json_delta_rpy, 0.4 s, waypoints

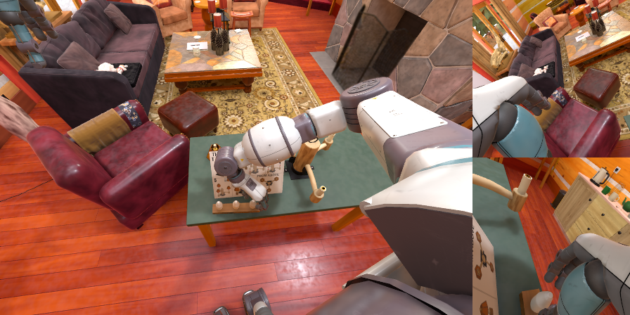R 399 -233 752, 0 0 -100, -86 -51 0, 43, tips 21 26 154, 34 90 155, 9 89 155. L 687 166 1336, 0 0 -100, -100 0 0, 119, tips 22 14 152, 30 -130 154, 6 -130 154. Base. Camera 129 -30 1512, 54 -25 -81, -42 -91 0

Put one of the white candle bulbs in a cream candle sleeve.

{"right": {"position": {"x": -0.8, "y": 0.1, "z": -34.6}, "grip": 0.21, "thumb": {"thumb_x": 0.1, "thumb_y": 9.7, "thumb_z": 0.0}, "index": {"index_x": 0.0, "index_y": -9.0, "index_z": 0.1}, "middle": {"middle_x": 0.0, "middle_y": -9.9, "middle_z": 0.1}}, "left": {"position": {"x": 0.1, "y": 0.0, "z": 0.0}}}
